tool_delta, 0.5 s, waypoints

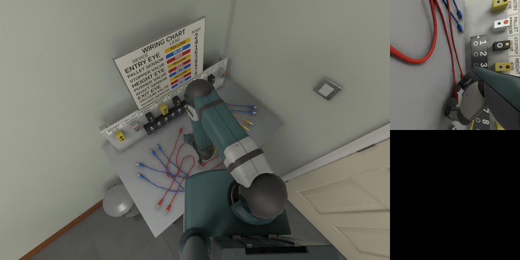R -11 940 451, 22 77 59, -91 -5 41, 10, tips 17 30 106, 18 64 107, 7 45 63. Camera 941, 0 88 47, 100 0 0

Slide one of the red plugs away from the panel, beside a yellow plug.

R500500500500500500513t499489501i499506500m500499510
